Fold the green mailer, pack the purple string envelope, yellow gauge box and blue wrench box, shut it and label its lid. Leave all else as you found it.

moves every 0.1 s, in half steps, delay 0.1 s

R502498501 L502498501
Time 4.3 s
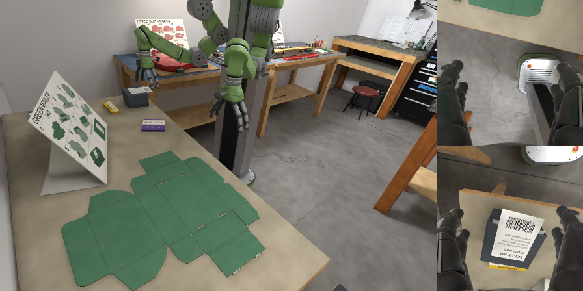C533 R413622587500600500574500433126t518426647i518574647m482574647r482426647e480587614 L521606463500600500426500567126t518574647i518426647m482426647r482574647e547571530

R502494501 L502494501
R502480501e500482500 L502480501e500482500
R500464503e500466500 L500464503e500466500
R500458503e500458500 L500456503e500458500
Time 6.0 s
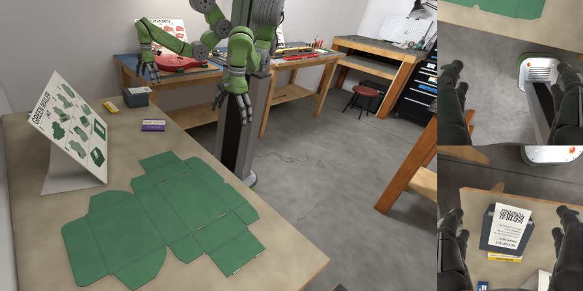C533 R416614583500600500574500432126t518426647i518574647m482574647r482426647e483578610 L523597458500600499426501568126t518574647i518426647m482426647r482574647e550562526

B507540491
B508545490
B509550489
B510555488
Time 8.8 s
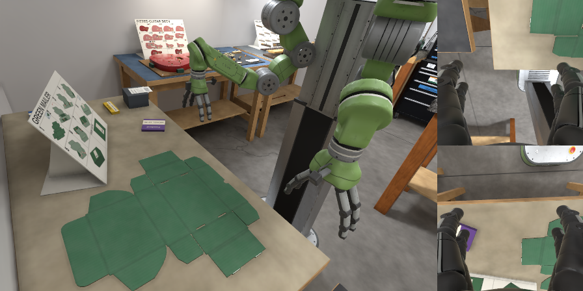C533 R488614494500600500559500419126t518426647i518574647m482574647r482426647e559578505 L568597350500600500441500581126t518574647i518426647m482426647r482574647e607562410

hold
R502498494
R491504477499500502500
R479508453496500502500e477504493 L499500502500502500500
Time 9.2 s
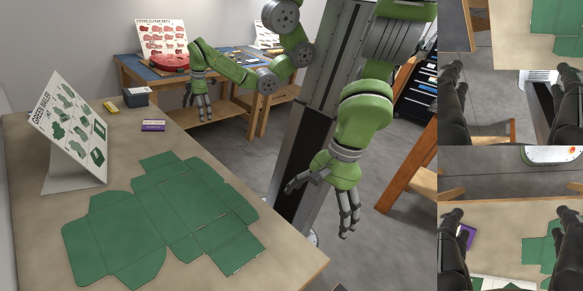C533 R488614491500600500559500419126t518426647i518574647m482574647r482426647e558579505 L568597349500600500441500581126t518574647i518426647m482426647r482574647e607562410

R468512427496500502500e464498487 L485504503499518502500
R459514409495500503500e456494481 L469510505499536502500
R457518400493500505500e450504475 L455518503500552503500e491510495
R457516400490500505500 L446522504499564504500
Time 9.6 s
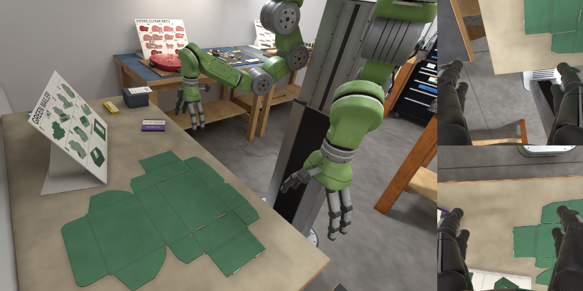C533 R479617474499600497559499419126t518426647i518574647m482574647r482426647e549578501 L562599350499600500462500592126t518574647i518426647m482426647r482574647e605564408

R458514401490500505500 L441524504496568505500
R458514401492500506500 L439524506496570505500
R458516401493500505500e473508477 L442524506496570505500e475514486
R457516400492500503500e479494479 L441524504496570505500e477506490
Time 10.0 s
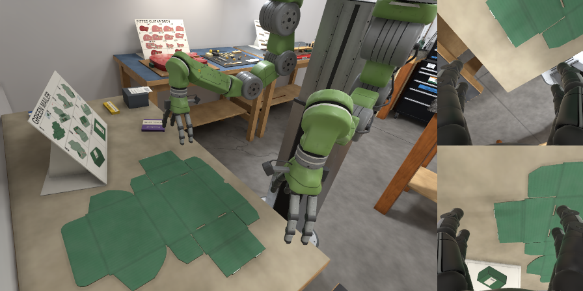C533 R471621455496600494559497419126t518426647i518574647m482574647r482426647e540581495 L550604351497600499506501600126t518574647i518426647m482426647r482574647e601568406

R457514400492500503500 L442522506496570505500
R457514400492500503500 L442524506495570506500
R457514400490500505500 L441524504493568505500
R457516400490500505500 L439524503493570505500
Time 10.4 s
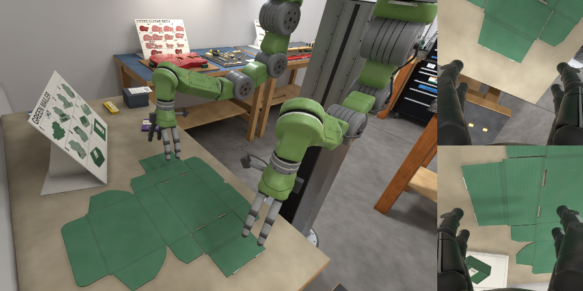C533 R461625434495599489559494419126t518426647i518574647m482574647r482426647e529578485 L537610352493600499554505584126t518574647i518426647m482426647r482574647e595571404

R456516401490498505500 L439522506493570505500
R459514404492500506500 L441522507493570505500
R467510422493500505500 L442522506492568503500
R477506444493500505500 L442522506490570505500
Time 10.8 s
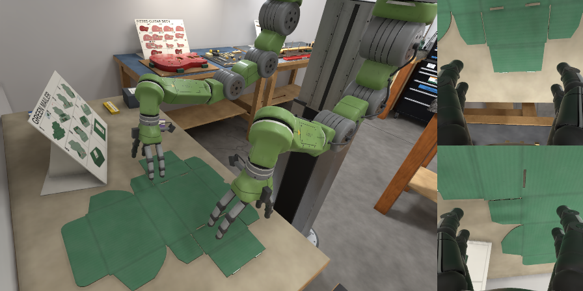C533 R452628413493599485559492420126t518426647i518574647m482574647r482426647e518573473 L524615353491600499588509547126t518574647i518426647m482426647r482574647e588575401

R488502471 L442522506490570505500
L442522506490570505500
L439522506489570504500
L439524506489568504500
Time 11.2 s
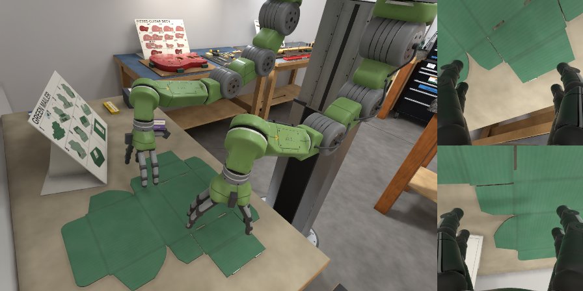C533 R450629408491598483559492420126t518426647i518574647m482574647r482426647e515570468 L511620353487599498599513496126t518574647i518426647m482426647r482574647e581576399

L441524504489568504500
L442524506488568505500
L442522506486568504500
L444522504486566504500
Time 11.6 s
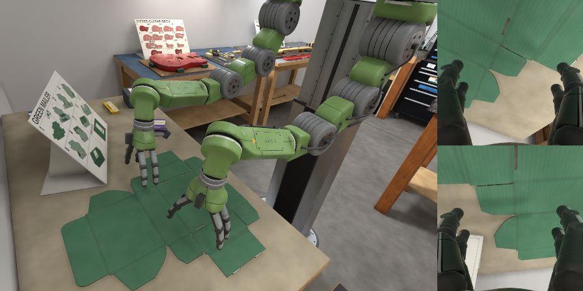C533 R449629408491598483559492420126t518426647i518574647m482574647r482426647e515570468 L496627354484599497581512443126t518574647i518426647m482426647r482574647e572575397

L452516504489556504500
L468512504492540503500
L485506503495522503500
hold
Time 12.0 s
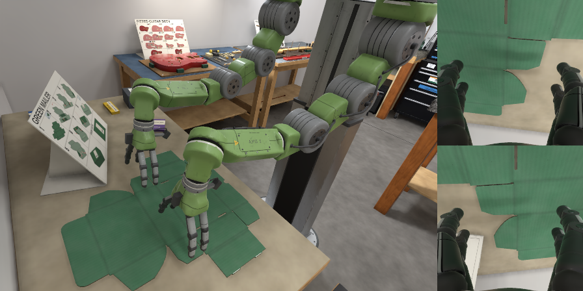C533 R449629408491598483559492420126t518426647i518574647m482574647r482426647e515570468 L488629355482598497560509421126t518574647i518426647m482426647r482574647e567573396

hold
hold
hold
hold
R503498503e497510497 L503498503e497496497
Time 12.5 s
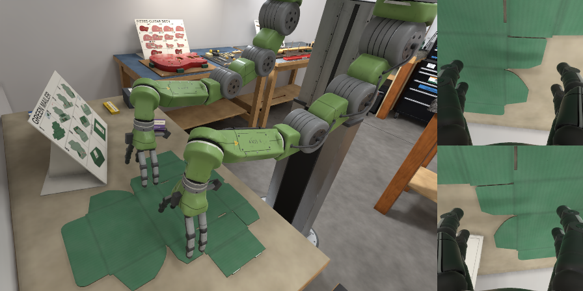C533 R449629408491598483559491420126t518426647i518574647m482574647r482426647e515570468 L488630355481598497559509420126t518574647i518426647m482426647r482574647e567573396

Re497510497
hold
hold
hold
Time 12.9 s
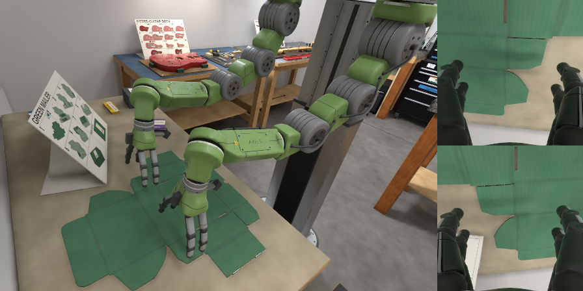C533 R450629408491598483559492420126t518426647i518574647m482574647r482426647e515572468 L489630355481598497559509420126t518574647i518426647m482426647r482574647e568573396

R509530502e502496501 L510530503500498500500e504498501
R516560503500498500500e506504502 L519560506
R513562503e504510501 L517562504e510510503
R506544502e498506499 L509542502e502510501
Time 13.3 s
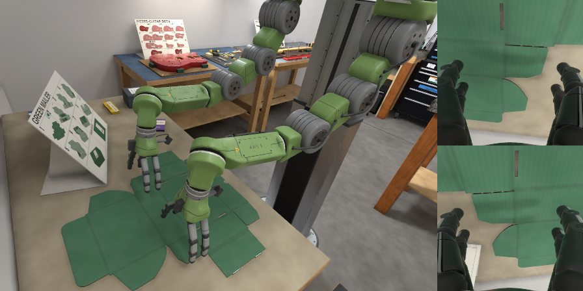C533 R452639408491598483560492421126t518426647i518574647m482574647r482426647e516573469 L491639356481598497560509420126t518574647i518426647m482426647r482574647e569575397

R502526501e497504497 L503524503e498502499
R507520504e498502499 L503520505e499504502
R516508503e507510504 L508510515
R525500505 L512502523
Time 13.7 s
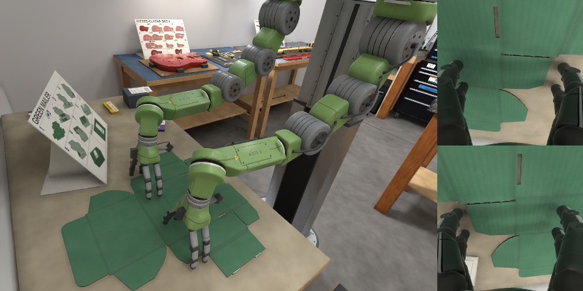C533 R452643408491598483560492421126t518426646i518574647m482574647r482426647e517574469 L491643357481598496560508420126t518575646i518426647m482426647r482574647e570576398

R528500511 L519502524
R528500516 L523502522
R530500523 L529502525t501498501
R535500527 L535502527t501497501
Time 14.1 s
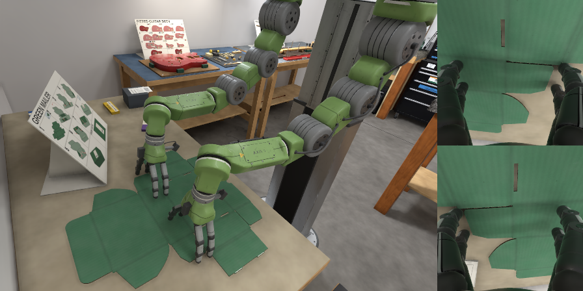C533 R457643410491598483560492421126t518425646i518574647m482574647r482426647e521577472 L495643360481598496560508420126t518576646i518426647m482426647r482574647e573579401

R538500530t501501501 L538502530
R541500530498502499500t501502501 L538502530
R539500528 L538502530503502500500
R535500527501502498500 L536502528t501497501
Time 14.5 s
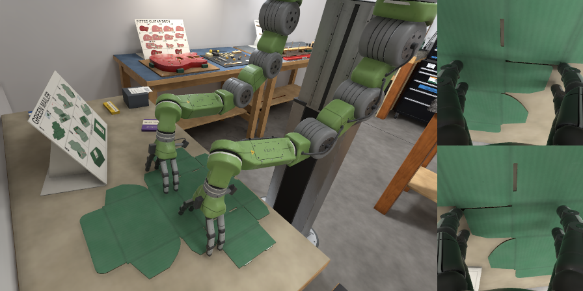C533 R465643416490598482560491420126t518425647i518574647m482574647r482426647e528583478 L502643366481598496560508420126t518575646i518426647m482426647r482574647e581584405

R532502525 L530502526
R526500519 L524502521
R509494511 L513496506
R493486502t500502500 L502488494
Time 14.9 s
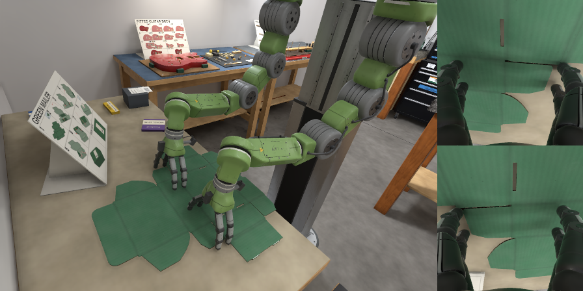C533 R471643421491598483559492420126t519426647i518574647m482574647r482426647e534585482 L507643370481598496559508420126t519574646i518426647m482426647r482574647e587587409

R486468498t500501500 L498470487
R490452499t500499500 L496452489500500500500t500501500
R494438500 L498438496
R500438503 L500436500t499502499
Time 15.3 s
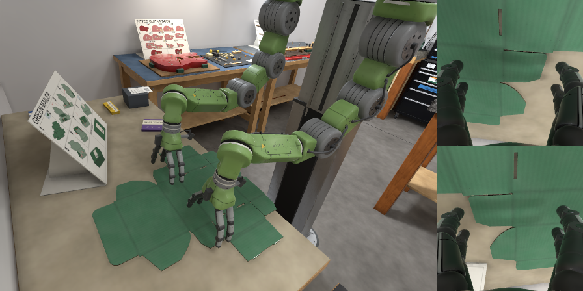C533 R468634421491598483559492420126t519426647i518574647m482574647r482426647e532583481 L506634368481598497559509420126t519573647i518426647m482426647r482574647e585584407

R502458501 L502458501
L502484501
hold
hold
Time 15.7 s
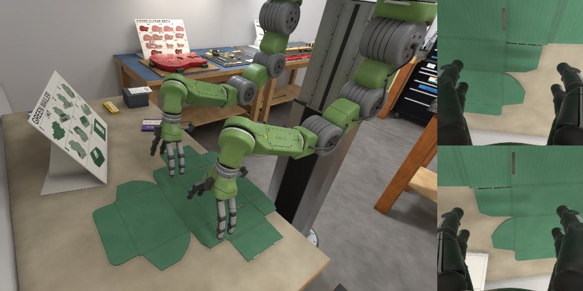C533 R468629421491598483559492420126t519426647i518574647m482574647r482426647e531581481 L507629368481598496559508420126t518574646i518426647m482426647r482574647e585583407

R502498501
hold
Lt500496501i500486494m500486494r500497500
Lt500482505i500481490m500481490r500484504
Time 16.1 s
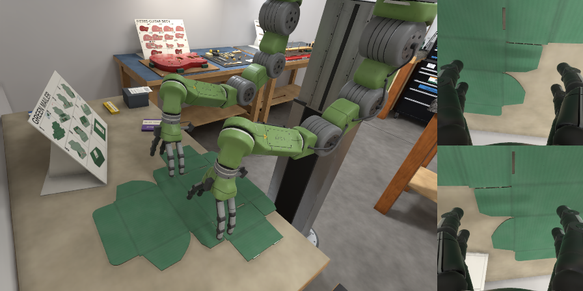C533 R468628421491598483559492420126t519426647i518574647m482574647r482426647e531581481 L507629368481598497559508420126t518573646i518423646m482423646r482573647e585583407

Lt500468507i500482489m500482489r500480505
Lt500468505i500485489m500485489r500480504
Lt500464500i500487490m500487490r500479503
Lt500463494r500479501
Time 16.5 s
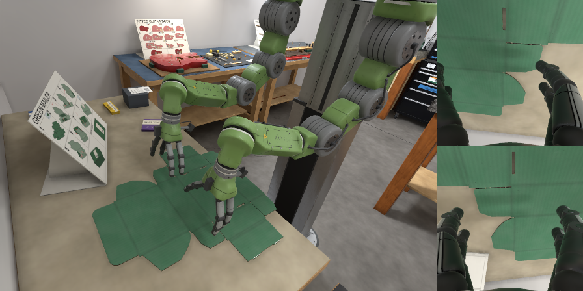C533 R468628421491598483559492420126t519426647i518574647m482574647r482426647e531581481 L506629368481598497559508420121t518540653i518403634m482403634r482553651e585583407

Lt500465491r500480500
Lt500467486r500480499
Lt500470482r500480497
Lt500475480r500480496
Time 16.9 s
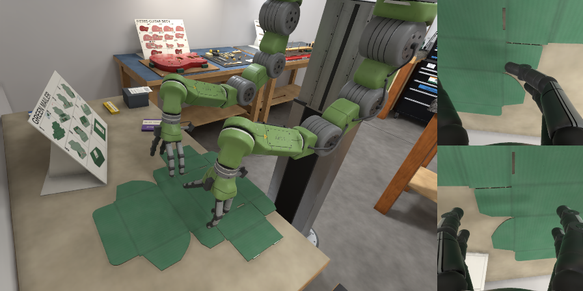C533 R468628421491598483559492420126t519426647i518574647m482574647r482426647e531581481 L507629368481598497559508420077t518489638i518396628m482396628r482525651e585583407

Lt500483481r500481495
Lt500490482r500481493
Lt500495483r500482492
Lt500497486r500483491 B500497501
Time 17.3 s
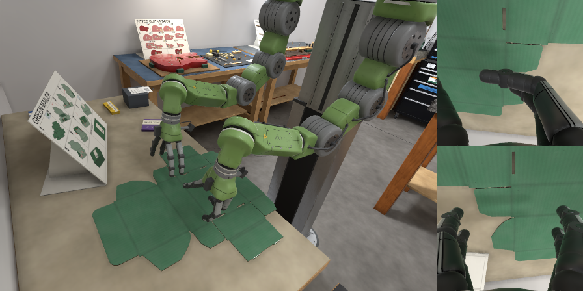C533 R468628421491598483559492420126t519426647i518574647m482574647r482426647e531581481 L506629368481598497559508420059t518471613i518396628m482396628r482501644e585583407

Lt500499492r500484490 B502491502
Lr500487491 B503487503
Lr500491492 B502490503
Lr500494493
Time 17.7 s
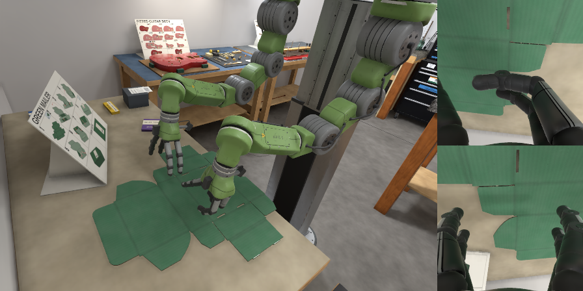C533 R465629422491598483560491420126t519426647i518574647m482574647r482426647e528581483 L504629370481598496560508420058t518470605i518396628m482397628r482485633e582583410

Lt500500498r500496494
Lt500501496r500497494
Lr500498495
Lt500502497r500498495
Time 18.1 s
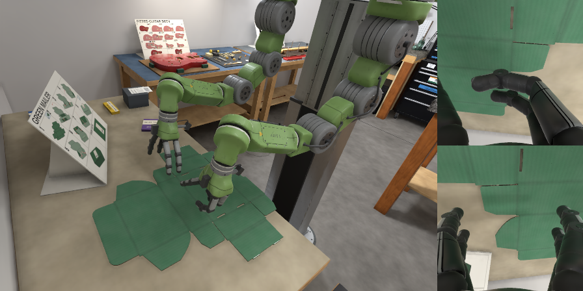C533 R466628422491598483560492420126t519426647i518574647m482574647r482426647e528581483 L505629370481598497560509420059t518471602i518396628m482397628r482480625e582583410

Lt500502497r500498495
Lt500501497r500499495
Lt500501497r500499494
Lr500499495
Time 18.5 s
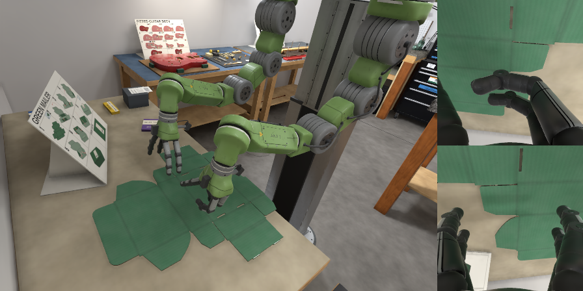C533 R465629423491598483560491420126t519426647i518574647m482574647r482426647e528581483 L504629370481598496560508420061t518473598i518396628m482397628r482478618e582583410

Lt500501498r500499494
R510498501500496503500t500504500i500496500m500496500r500504500 L501500498500504500500r500499494
R532496506498484509500t500509500i500491500m500491500r500509500 L495504490497516497500r500500494
R556496511498468517500t500511500i500489500m500489500r500511500 L487508481494530492500r500500494
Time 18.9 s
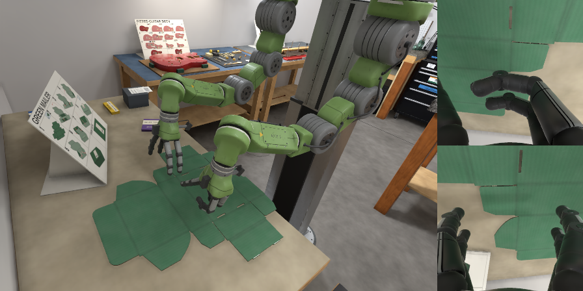C533 R467628422490598483562492422126t519429647i518571647m482571647r482429647e529582483 L504629370482598497558508419061t518474596i518396628m482397628r482477612e582583410

R581494517498456524500t500509499i500489499m500489499r500511499 L481512473492544488500r500500494
R595492518498448530500t500507499i500489499m500489499r500511499 L478514468492552488500r500500494
R602494519501444533500t500506500i500489500m500489500r500511500 L478516468492554488500r500500494
R602496519504444535500t500506500i500488500m500488500r500512500 L479516469494552489500t500501499r500501494
